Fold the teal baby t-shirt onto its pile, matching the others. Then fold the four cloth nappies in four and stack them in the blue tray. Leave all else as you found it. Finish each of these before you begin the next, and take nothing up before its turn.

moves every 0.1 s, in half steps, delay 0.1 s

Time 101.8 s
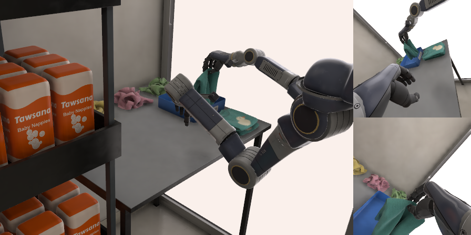C525 R542640654460584537439446558001t515542623i522558626m504558626r487551621l473554609e627633565 L517649558505597525484525405031t515476625i521430626m504430625r488429622l472427609e558646478

R534510463504500504500
R531512467504500502500
R527514471504500502500
R525516472504500504500
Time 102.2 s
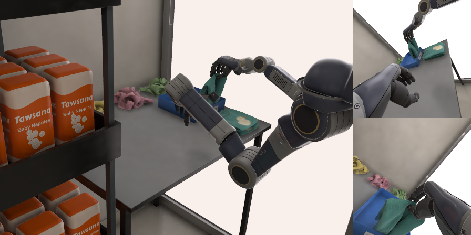C525 R549642647458582540440442556001t515542623i522558626m504558626r487551621l473554609e634643557 L517649558505597525484526405031t515476625i521430626m504430625r488429622l472427609e558646478

R525518472504500504500
R525518474504500504500
R525518474505500507500
R525520474505498507500
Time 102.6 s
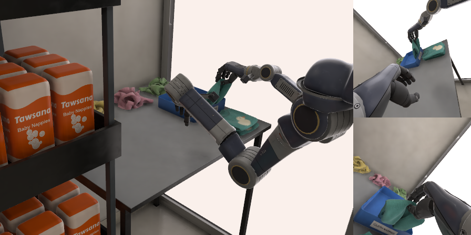C525 R554646642456579542442439554001t515542623i522558626m504558626r487551621l473554609e639649551 L517649558505597525484526405031t515476625i521430626m504430625r488429622l472427609e558646478

R522522476506498505500
R522522478506500505500
R522522476505500507500
R524520476505500507500
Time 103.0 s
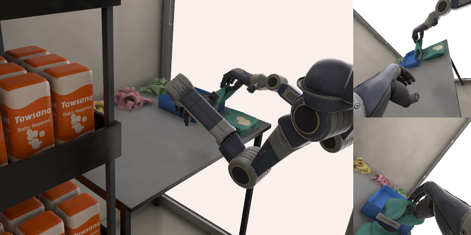C525 R559651637452575545445434551001t515542623i522558626m504558626r487551621l473554609e645654543 L517649558505597525484526405031t515476625i521430626m504430625r488429622l472427609e558646479

R522522476506500505500
R522522476506500505500
R522522476503500506500
R522522478505500507500
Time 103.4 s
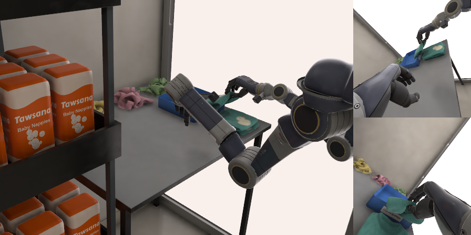C525 R564656632449571548448430548001t515542623i522558626m504558626r487551621l473554609e650657536 L517649558505597525484526405031t515476625i521430626m504430625r488429622l472427609e558646479

R522524478506500505500
R522526478506500505500
R520524478505500507500
R518524480505500507500
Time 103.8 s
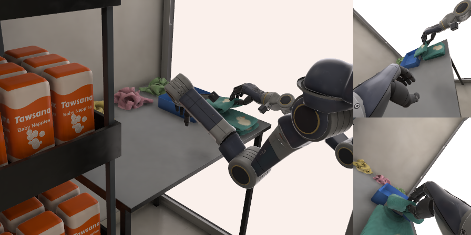C525 R569661628446567551451426546001t515542623i522558626m504558626r487551621l473554609e655659529 L517649558505597525484526405031t515476625i521430626m504430625r488429622l472427609e558646479

R511514487
hold
hold
hold
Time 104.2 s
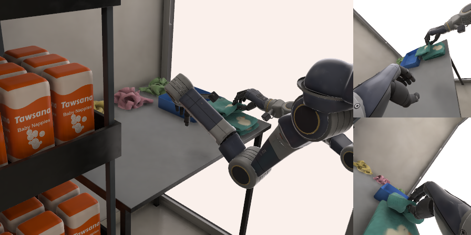C525 R571665625444564552453423544001t515542623i522558626m504558626r487551621l473554609e657660526 L517649558505597525484526405031t515476625i521430626m504430625r488429622l472427609e558646479

hold
hold
R509504489502500502500
R516510481
R516510479504500502500
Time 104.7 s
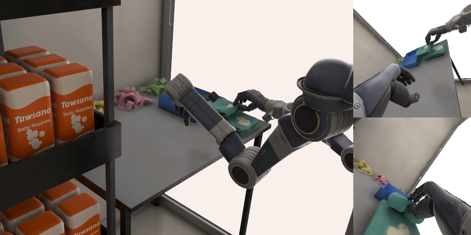C525 R572666624444564553454423544001t515542623i522558626m504558626r487551621l473554609e657660524 L517649558505597525484526405031t515476625i521430626m504430625r488429622l472427609e558646479

R516508481504500504500
R518510482504500504500
R518510482504500504500
R518510480
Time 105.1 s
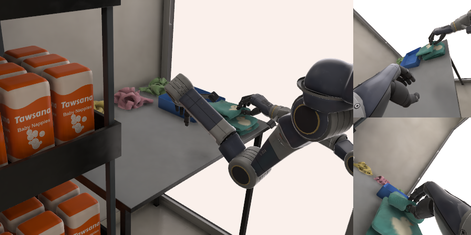C525 R576668621442561554456421542001t515542623i522558626m504558626r487551621l473554609e658661518 L517649558505597525484526405031t515476625i521430626m504430625r488429622l472427609e558646479

R516508479504500502500
R516508481506500505500
R516508481504500504500
R516508479504500504500
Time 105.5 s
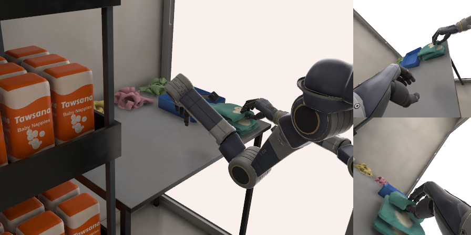C525 R579670617441558556458418539001t516542623i522558626m504558626r487551621l473554609e658661512 L517649558505597525484526405031t515476625i521430626m504430625r488429622l472427609e558646479

R518506480504500504500
R518506482504500504500
R516506483504500504500
R509504489
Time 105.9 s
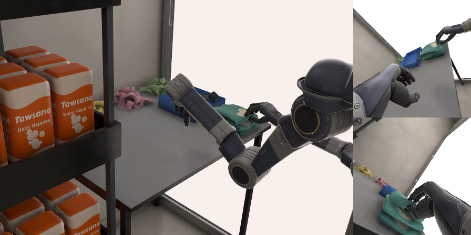C525 R583672613439554558461416537001t516542623i522558626m504558626r487551621l473554609e659661507 L517649558505597525484526405031t515476625i521430626m504430625r488429622l472427609e558646479

hold
R502498498
hold
R502498498502500500500
R505502494
R507506489
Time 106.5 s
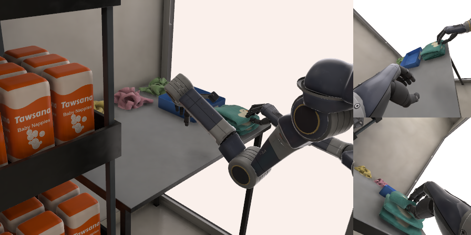C525 R584672612438553558461415536001t516542623i522558626m504558626r487551621l473554609e659661505 L517649558505597525484526405031t515476625i521430626m504430625r488429622l472427609e558646479

R509506487
R507506487t501512495
R505502490t501508497i499492497m501496498r500501500l500501500
Rt500499500i499498499m500499499r500506500l499505500
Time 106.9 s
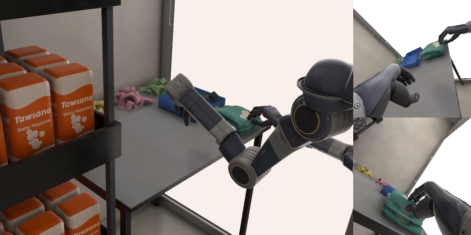C525 R585674610438553558461415536001t516542623i522558626m504558626r487551621l473554609e659660503 L517649558505597525484526405031t515476625i521430626m504430625r488429622l472427609e558646479

Rt500493502i499501500m500501500r500508500l499508500
Rt499493501i499502500m500502500l500506500
Rt499494501l500504500
Ri500501500
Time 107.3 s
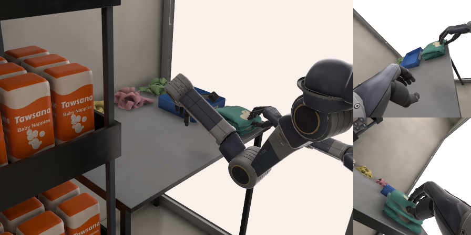C525 R585674610438553558461415536008t515536624i521559625m504559625r487559621l472561609e659660502 L517649558505597525484526405031t515476625i521430626m504430625r488429622l472427609e558646479

Rt500499500l500501500
Rt500498500i500503500m500502500r501503500l500503500
hold
R502498498i500502500m500502500
Rr500501500
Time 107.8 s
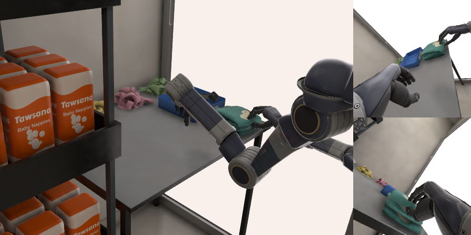C525 R585674610438553558461415536015t515532625i521562625m504561625r488562621l472564609e659660502 L517649558505597525484526405031t515476625i521430626m504430625r488429622l472427609e558646479

Rt500497500i500502500m500503500r500503500l500503500
R500498498
Ri500502500
R500496498
Rt500497500i500503500m500503500r500503500l500503500
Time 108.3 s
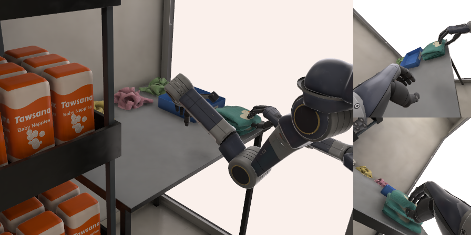C525 R586673610438553558461415536021t515529625i521564625m504564625r488565621l472567609e659660502 L517649558505597525484526405031t515476625i521430626m504430625r488429622l472427609e558646479

hold
hold
hold
Rt501497500i500503500m500503500r500503500l501503500
R502498498
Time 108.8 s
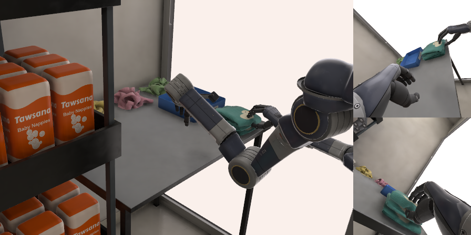C525 R585673610438553558461415536026t514526625i521567625m504567625r488568621l472570609e659660502 L517649558505597525484526405031t515476625i521430626m504430625r488429622l472427609e558646479

Rl500502500
hold
hold
hold
R520494476498500498500
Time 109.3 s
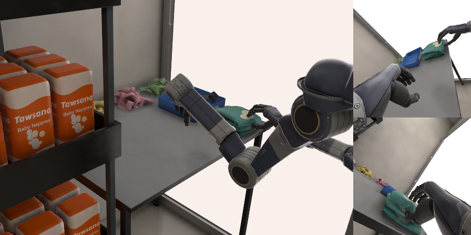C525 R586673610438553558461415536032t515524625i521570625m504570625r488571621l472573609e659660502 L517649558505597525484526405031t515476625i521430626m504430625r488429622l472427609e558646479

R538486460494500495500e491490447
R531476469491500493500
R515468487489498489500
R508460501485498484500
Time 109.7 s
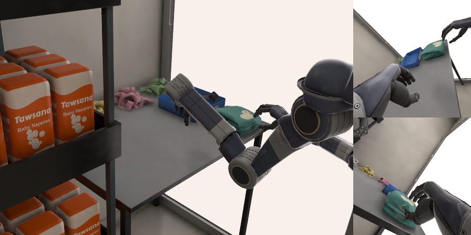C525 R591670604441559555457419540032t515523625i521570625m504570625r488571621l472573609e658659494 L518649557505597525484526405031t515476625i521430626m504430625r488429622l472427609e558646479

R507452507484500482500
R507450509482500480500
R509452509480500478500
R507456511478502478500
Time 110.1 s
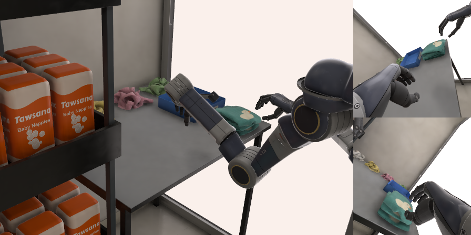C525 R593660605450573547446431549032t515523625i521570625m504570625r488571621l472573609e659660498 L517649558505597525484526405031t515476625i521430626m504430625r488429622l472427609e558646479

R505462515480502480500
R498466520480502482500
R491468525480502480500
R487466529482500480500
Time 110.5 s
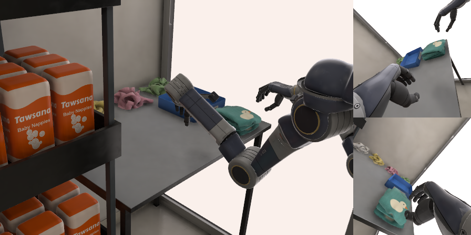C525 R593653609463586535437449559032t515523625i521570625m504570625r488571621l472573609e658661514 L517649558505597525484526405031t515476625i521430626m504430625r488429622l472427609e558646479

R483468532482500482500
R478470536482500480500
R476472540482500480500
R472474543482500482500
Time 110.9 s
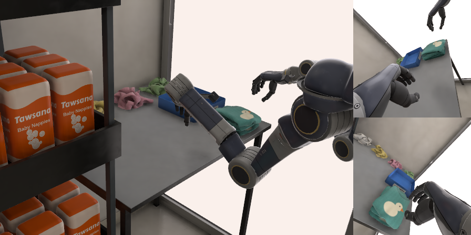C525 R589647616477595522431468565032t515523625i521570625m504570625r488571621l472573609e654657537 L517649558505597525484526405031t515476625i521430626m504430625r488429622l472427609e558646479

R471478545482500482500
R479484528489500487500
R493492509
R500496498500500500500
